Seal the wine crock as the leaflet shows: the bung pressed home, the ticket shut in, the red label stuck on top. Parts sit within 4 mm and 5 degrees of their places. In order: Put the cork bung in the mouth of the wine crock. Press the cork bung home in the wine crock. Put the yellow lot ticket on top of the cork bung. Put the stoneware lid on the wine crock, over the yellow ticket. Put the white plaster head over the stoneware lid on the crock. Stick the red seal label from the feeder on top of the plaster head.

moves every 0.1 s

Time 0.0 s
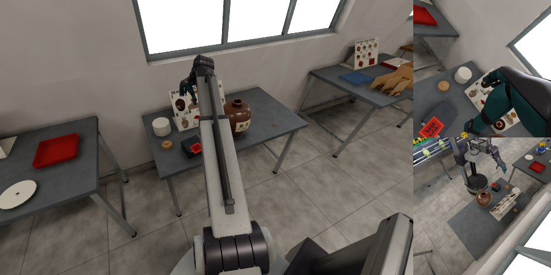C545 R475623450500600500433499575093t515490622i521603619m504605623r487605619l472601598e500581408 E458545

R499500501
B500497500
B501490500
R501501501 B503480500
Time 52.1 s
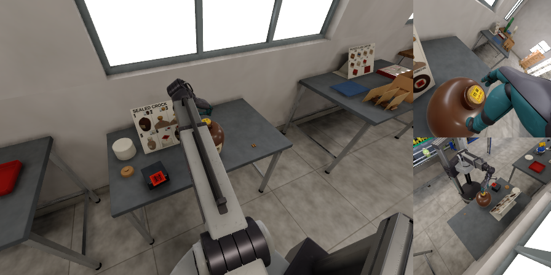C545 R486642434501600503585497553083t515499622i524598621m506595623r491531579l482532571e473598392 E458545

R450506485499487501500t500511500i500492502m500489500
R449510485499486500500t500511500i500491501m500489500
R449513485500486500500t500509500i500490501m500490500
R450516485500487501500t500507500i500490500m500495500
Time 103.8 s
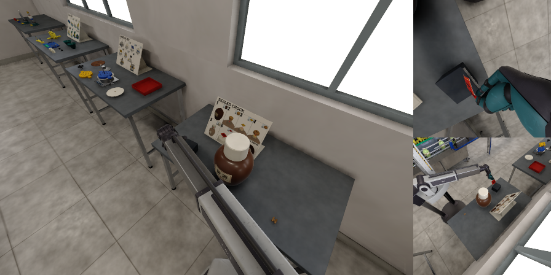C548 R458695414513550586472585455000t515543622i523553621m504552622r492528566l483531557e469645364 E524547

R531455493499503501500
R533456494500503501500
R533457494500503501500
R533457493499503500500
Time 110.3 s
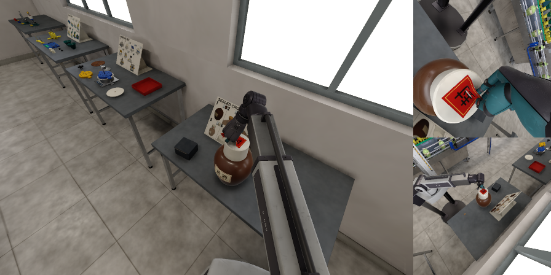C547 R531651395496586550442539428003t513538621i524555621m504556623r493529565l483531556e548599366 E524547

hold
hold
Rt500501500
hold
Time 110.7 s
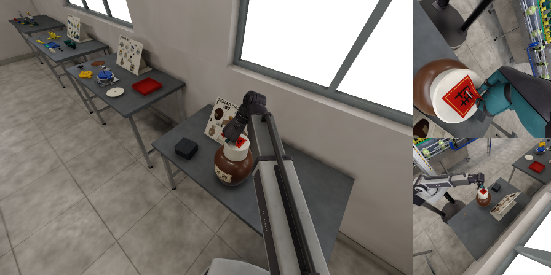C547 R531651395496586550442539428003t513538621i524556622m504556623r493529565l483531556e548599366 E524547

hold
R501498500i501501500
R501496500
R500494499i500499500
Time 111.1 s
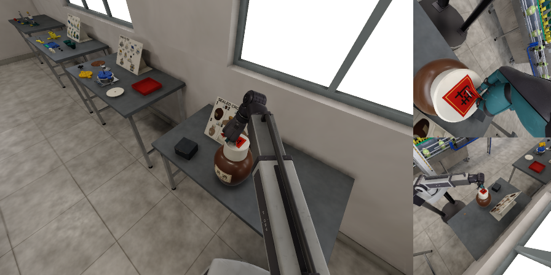C547 R531650395496586550442539428004t513539621i525558622m503557623r493529565l483531556e548599366 E524547

R499492497500500499500t500496501i500503501m500503499r499500503l500500502
R497492495497500495500t501495501i499504501m501504499r499500505l500500505
R495494495494500491500i499504501m502505499r499502508l499501510
R495496496493500489500i499502500m502504500r500502507l499500506
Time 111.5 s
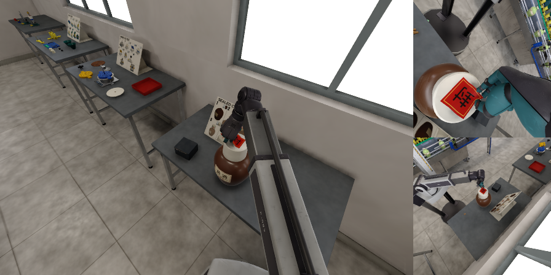C547 R529648393504589545446540426013t514534622i524562623m505561622r492530572l482531564e543596367 E524547

R494496496493500488500t501499500m502503500r500502506
R493496496493500488500m502502500l500500505
R495497496493500489500m501499500r500501503l500502506
R498498497496500493500
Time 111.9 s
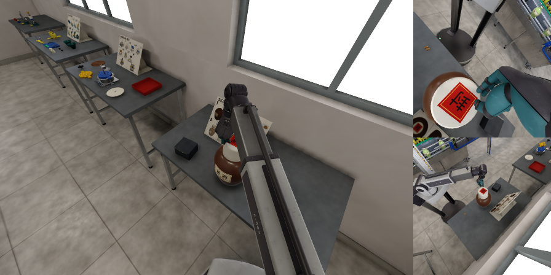C547 R527646390520591536453541422014t515534622i523562622m507563622r492531578l482532569e533594371 E524547

Rl500501502
hold
hold
R501500501
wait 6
R502501500
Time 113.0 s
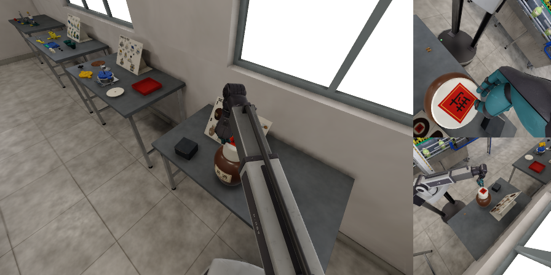C547 R527646390521591536454542422014t515534622i523562622m507562622r492531578l482532570e531594371 E524547

hold
R501500500
hold
Rt500497500i500502500m499503500
R499500502t500493500i500506500m499506500
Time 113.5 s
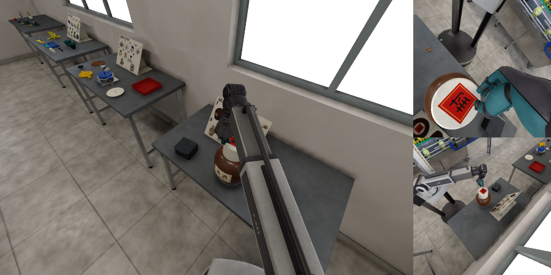C547 R527646390521591536454542422017t515532622i523564622m506564622r492531578l482532570e531594371 E524547

R497501504t500491500i500509500m500509500
R496502506t500489500i500510500m500510500
R495502507t500490500i500510500m500510500
R494502507
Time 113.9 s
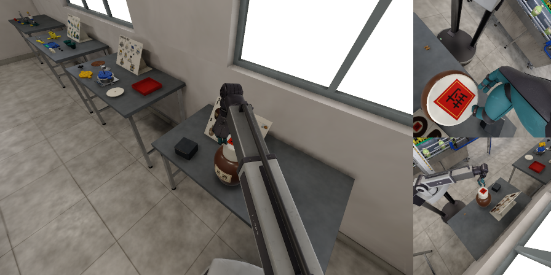C547 R524647393521591536454542422041t515520622i523576623m506576622r492531578l482532570e529594374 E524547

R494502507
R495502507
R495502507
R495502506
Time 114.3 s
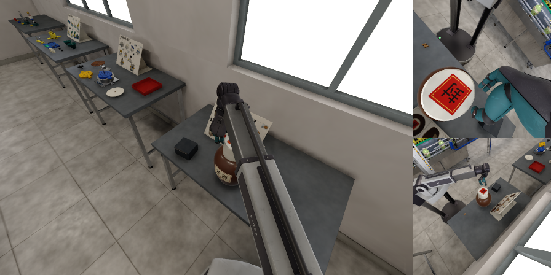C547 R521648396521591536454542422045t515518622i523578623m506578622r492531578l482532570e527595377 E524547

R496504505
R498507503
R500509502
R501509501
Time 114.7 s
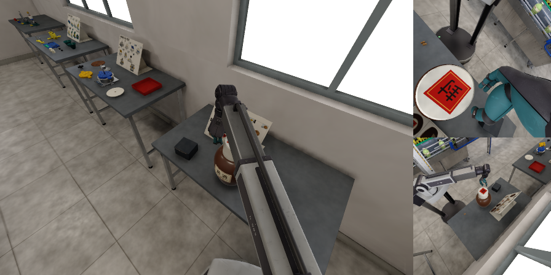C547 R520652397521591536454542422045t515518622i523578623m506578622r492531578l482532570e525598378 E524547

R503508501
R504506501
R504504500
hold
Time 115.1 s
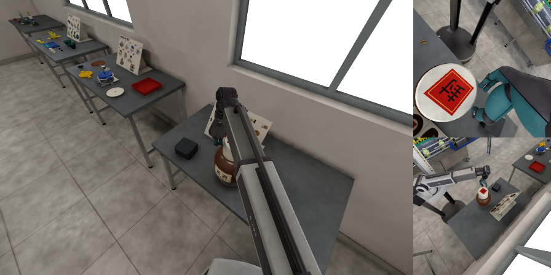C547 R521654397521591536454542422045t515518622i523578623m506578622r492531578l482532570e526600378 E524547

hold
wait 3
R503500501
R505500501
R504500502
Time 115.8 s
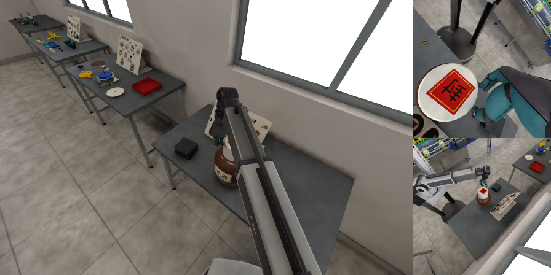C547 R522654397521591536454542422045t515518622i523578623m506578622r492531578l482532570e527600378 E524547

R503499503
R503499503
R503500502
R502500502
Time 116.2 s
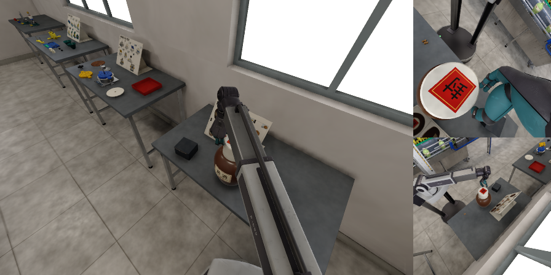C547 R522654398521591536454542422046t515518622i523579623m506578622r492531578l482532570e527600379 E524547

R502500503i500499500
R503500503i500498501
R503500503
Ri501497500
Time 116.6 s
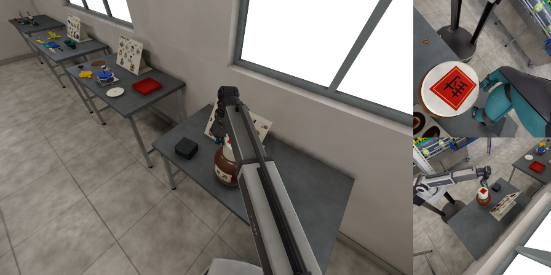C547 R523654399521591536454541422047t515517622i523580623m506578622r492531578l482532570e528600380 E524547

Ri501496500
Ri501495500
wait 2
Ri500496499
hold
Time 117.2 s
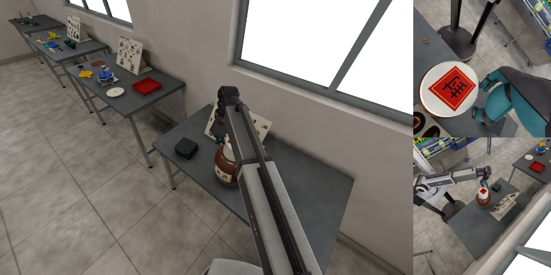C547 R523654399521591536454542422045t515517622i524578623m506578622r492531578l482532570e528600380 E524547

R502500501
R502499502
R503499503
R503500503
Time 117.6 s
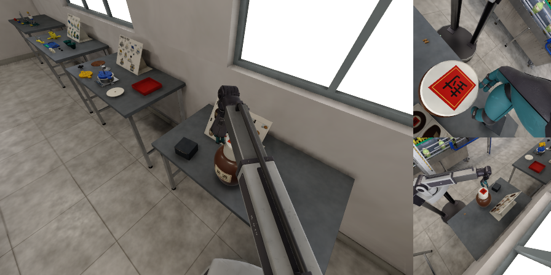C547 R523654400521591536454542422045t515517622i524577623m506578622r492531578l482532570e528600381 E524547

R503500503
R502500503
R502500502i499497500
R502500502
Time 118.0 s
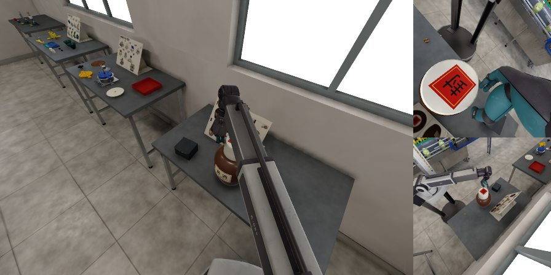C547 R523654401521591536454542422045t515517622i523577623m506578622r492531578l482532570e528600382 E524547

Ri500497501
hold
hold
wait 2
R499500500i500497499
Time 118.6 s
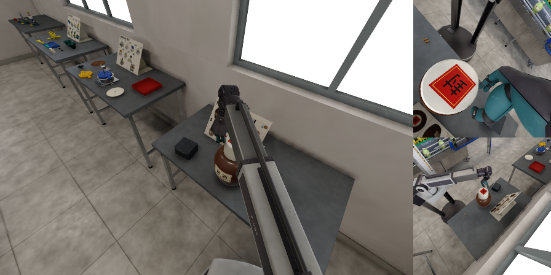C547 R523654401521591536454541422045t515517622i524577624m506578622r492531578l482532570e528600382 E524547

R496500499
R496499499i500499499
R497496500i500502500
R499490500i500503500
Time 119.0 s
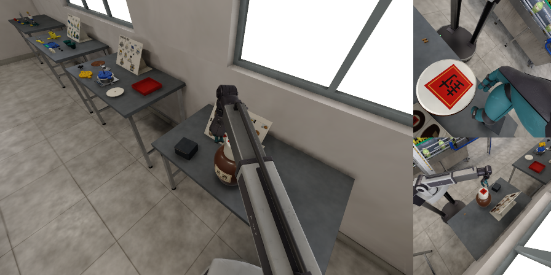C547 R521653401521591536454542422044t515518622i524575623m506578622r492531578l482532570e526600382 E524547

R502485500
R509484501
R517486502
R527493498
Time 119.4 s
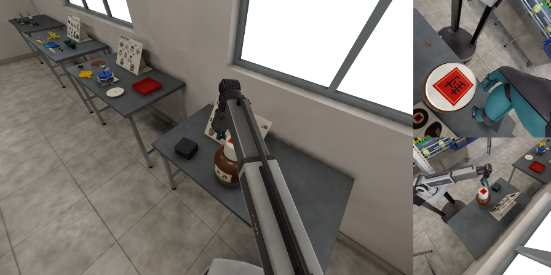C547 R525647401520591536454542422045t515518622i524577623m506578622r492531578l482532570e529594382 E524547

R532499493
R524505494
R512509498
R505512500
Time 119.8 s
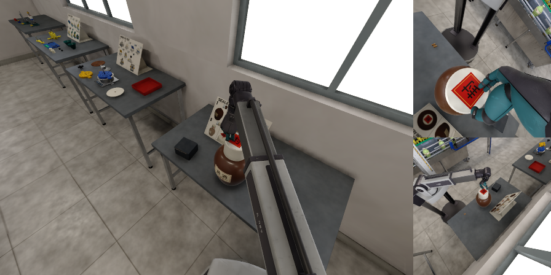C547 R534649399520591536454542422045t515518622i524577623m506578622r492531578l482532570e537596380 E524547

R502511500
R502501501
R504494504i501503501m500502501
R509494509i501503501
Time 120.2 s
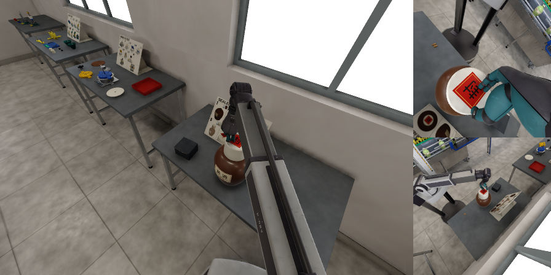C547 R535649400520591536454541422045t515518622i524577623m506578622r492531578l482532570e538596381 E524547

R512499513i500501500
R509506510
R504509503i500499500
R502501501
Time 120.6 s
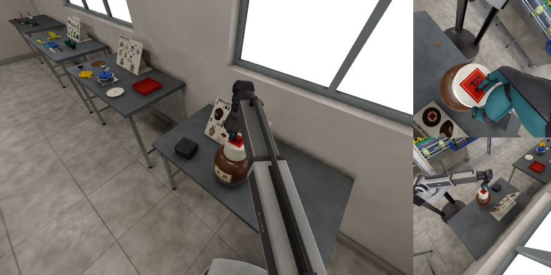C547 R538650403520591536454541422044t515518622i523576623m506576623r492531578l482532570e540597384 E524547

R503495504
R509495509i500502500
R513499512
R509506509
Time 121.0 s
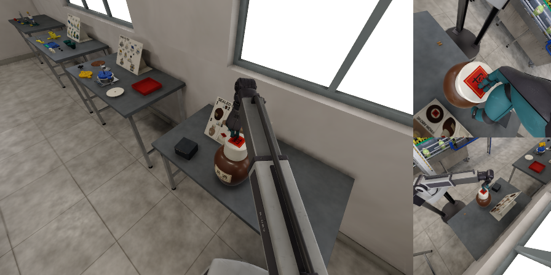C547 R541649406521591536454541422045t515518622i524578623m506578623r492531578l482532570e543596387 E524547

R503509503
R502501500
R504495500
R512495492
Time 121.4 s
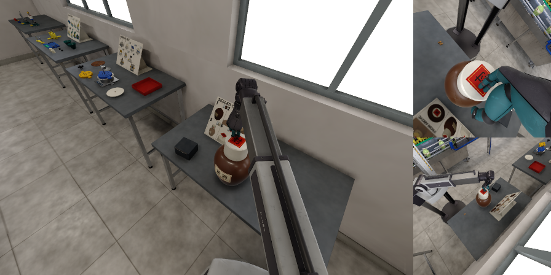C547 R542649407521591536454541422045t515518622i523578623m506578623r492531578l482532570e544596388 E524547

R519499484
R514506488
R505509496
R501501500
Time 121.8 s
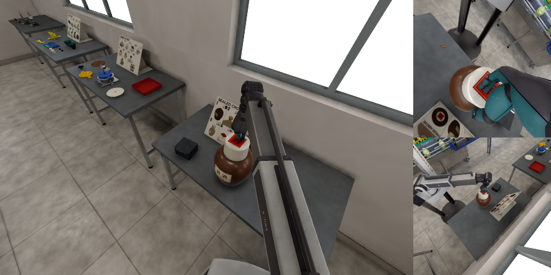C547 R547650402520591536454541422043t515518622i523575623m506576623r492531578l482532570e548597383 E524547

R500495501
R495495494
R490499487
R493505490
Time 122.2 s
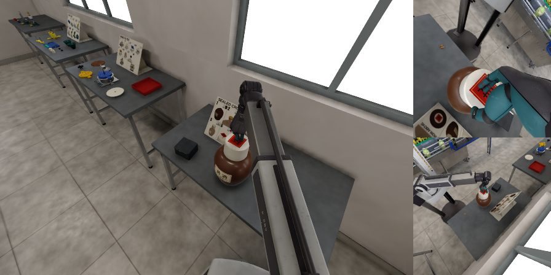C547 R544649399521591536454542422045t515518622i523578623m506578623r492531578l482532570e546596380 E524547

R499509497
R501502500
R500495501
R495495494
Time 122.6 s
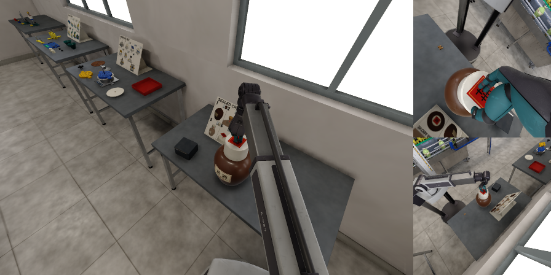C547 R543649398521591536454541422045t515518622i523577623m506577623r492531578l482532570e545596379 E524547

R491499487
R493504491
R498508497
R501507500
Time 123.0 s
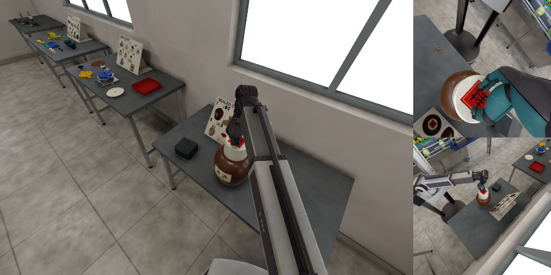C547 R540650394521591536454542422044t515518622i523576623m506577623r492531578l482532570e542597375 E524547

hold
hold
R503498503i501504500
R502491502t500499500i501506500m501504501
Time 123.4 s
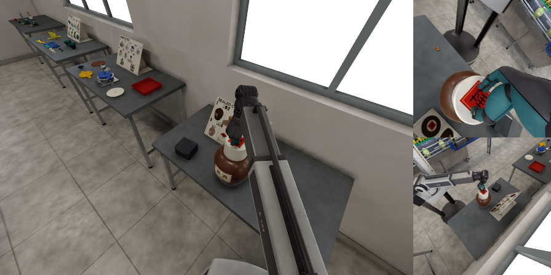C547 R540650395520591536454541421044t515518622i524577623m506577623r492531578l482532570e542597376 E524547

R497482495503500498500i500503500
R491476488505500496500t500498500
R486474483507500494500m500501500
R484475481508500493500
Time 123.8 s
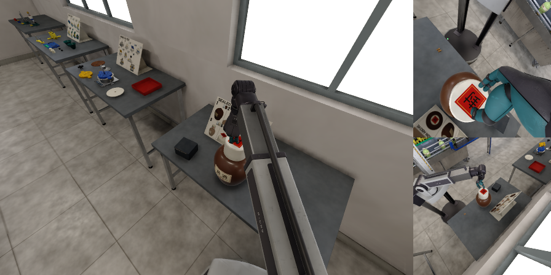C547 R536640390526587542456549425049t515516622i524580623m507579623r492531578l482532570e536589367 E524547

R486479482508500493500
R489483486506501495500
R495491493503500497500
hold
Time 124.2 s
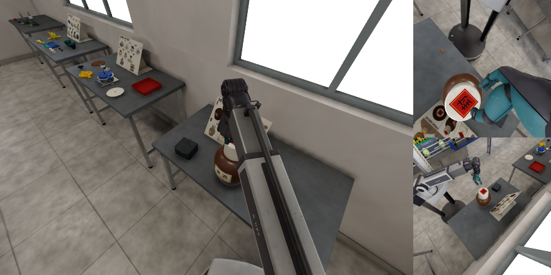C547 R531633384532581550460559430049t515516622i524580623m507580623r492531578l482532570e528583357 E524547

hold
hold
R501500500
hold
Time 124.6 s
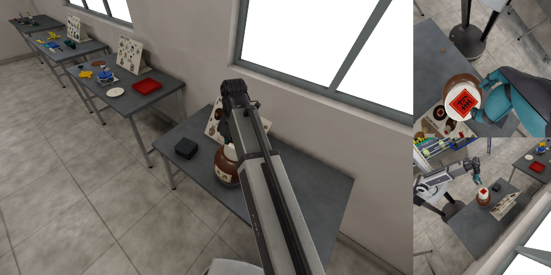C547 R531633384532581550461559430049t515516622i524580623m507580623r492531578l482532570e528583357 E524547

hold
hold
R502500502506507503500t500496500i500503500m500503500
R503501504512515505500t500494500i500505500m500505500
R503501505514521507500i500505500
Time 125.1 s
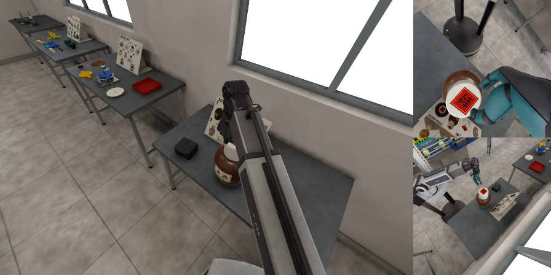C547 R531633385535577553451563440055t515512622i524582623m507583623r492531578l482532570e530584354 E524547

R503501506514525509500
R504501507513527510500
R504501508510527511500
R504501509508526511500
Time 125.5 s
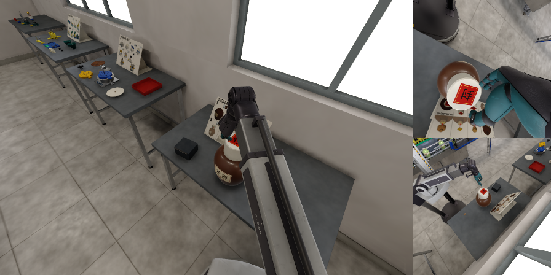C547 R533633388546574550425562478060t515510622i524585623m507585623r492531578l482532570e534586348 E524547

R504501509506526510500
R504501509505526511500
R504501509504526511500
R505502509502526510500
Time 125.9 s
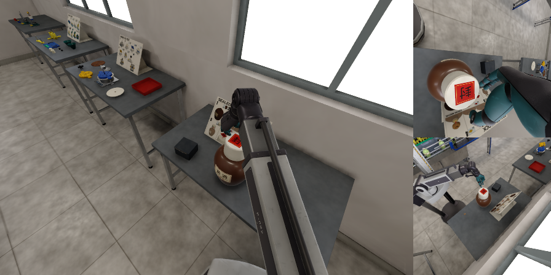C547 R534634391551578536414549516060t515510622i524585623m507585623r492531578l482532570e537587349 E524547

R505502509501526510500
R505502509500526510500
R505502510499526509500
R505502510499526509500
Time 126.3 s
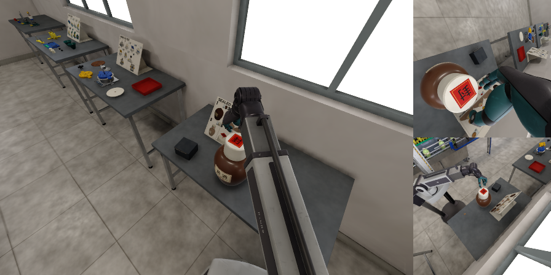C547 R536635395549586515421536550060t515510622i524585623m507585623r492531578l482532570e538587353 E524547

R505503509498526509500
R506503509498526509500
R507503510498526509500
R506504509497526508500
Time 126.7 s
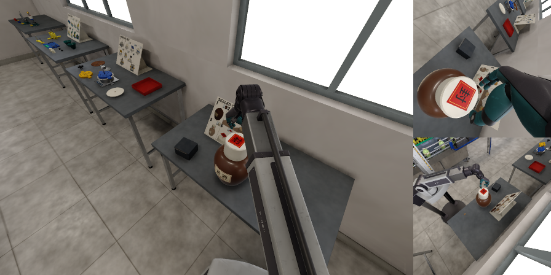C547 R537637398538592494443529577060t515510622i524585623m507585623r492531578l482532570e540588358 E524547

R506505509497526508500
R506505509497526508500
R506504509497526507500
R507505509497527507500
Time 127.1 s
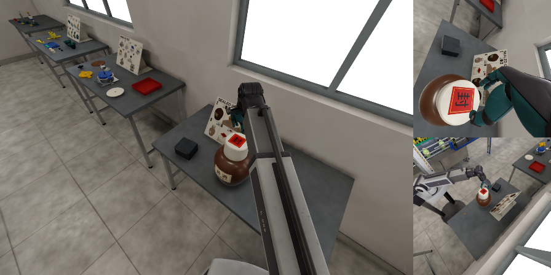C547 R539639401520595477475528593060t515510622i524585623m507585623r492531578l482532570e542589364 E524547

R507506508497527507500
R507506508497527506500
R506506507497526505500
R505505506497521504500
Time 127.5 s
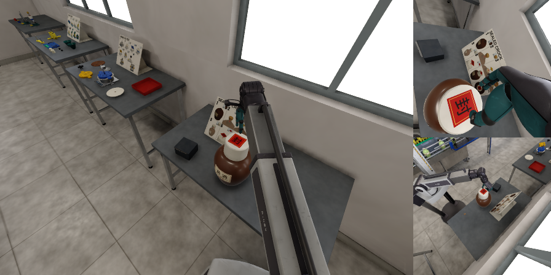C547 R540642404499595468511532594060t515510622i524585623m507585623r492531578l482532570e544591369 E524547

R504503505498516503500
R503501503500509501500
hold
hold
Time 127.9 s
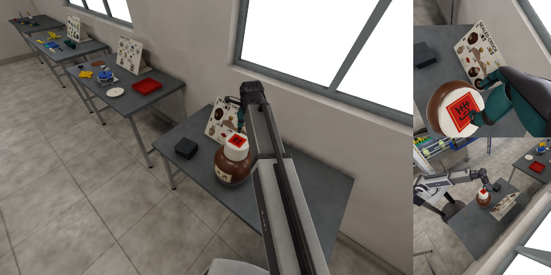C547 R541643406491594467525534591060t515510622i524585623m507585623r492531578l482532570e544592371 E524547

R501500500
hold
hold
R501505500
R502511499
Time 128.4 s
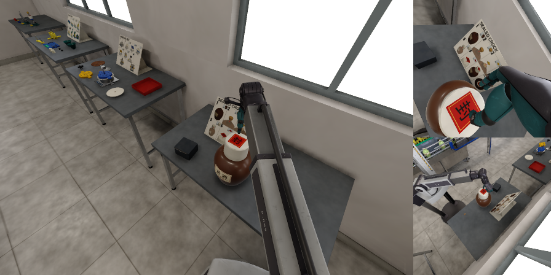C547 R541645406492594467525534591060t515510622i524585623m507585623r492531578l482532570e544592371 E524547

R502515499
R503517499
R503516499
R502515498
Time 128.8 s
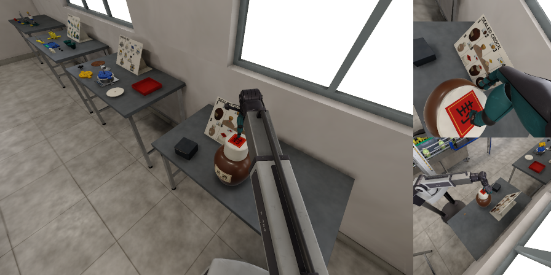C547 R541652405492594467525534591060t515510622i524585623m507585623r492531578l482532570e545598370 E524547

R501510497
R500504496
R501501496
R501500497
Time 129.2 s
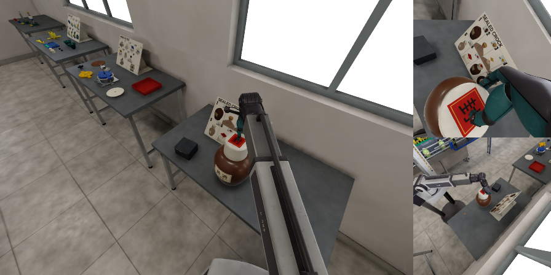C547 R541654403492594467525534591060t515510622i524585623m507585623r492531578l482532570e545601369 E524547

R501499498
R501499497
R501500497i500499500m499499499
R501500498i500498500
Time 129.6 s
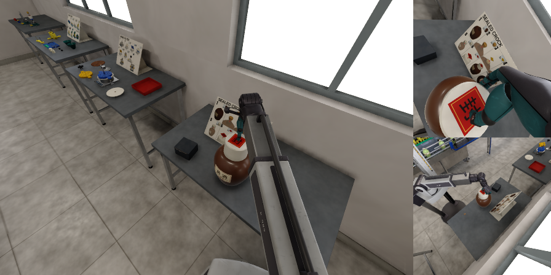C547 R541654402492594468525533591062t515510622i524587623m506587623r492531578l482532570e545601367 E524547

Ri500497500
Rm500497500
Ri500496500
Rm500497500
R501500499m500497500
Ri499496501m500497500
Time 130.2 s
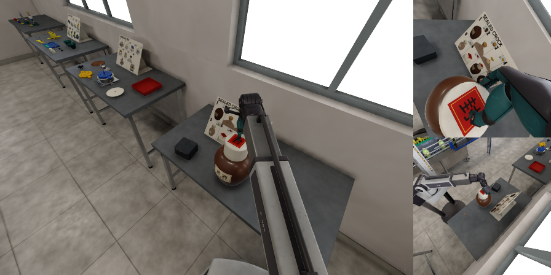C547 R541654402492594468525534591061t515510622i524586623m506586623r492531578l482532570e545601367 E524547

hold
Rm500497500
hold
hold
R501499502
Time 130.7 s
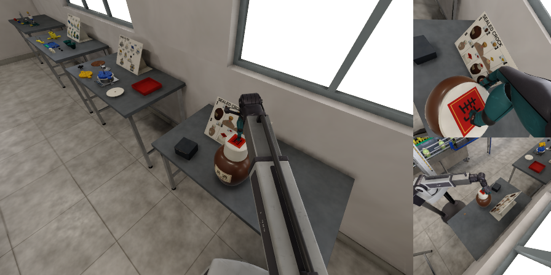C547 R541654402492594468525533591060t515510622i523585623m506585623r492531578l482532570e545601367 E524547

R502499505t500499500i500498500m500499500
R502493505t500495500i500503500m500504500
R502483503t500496500m500502500
R502476501i500505499m500505500
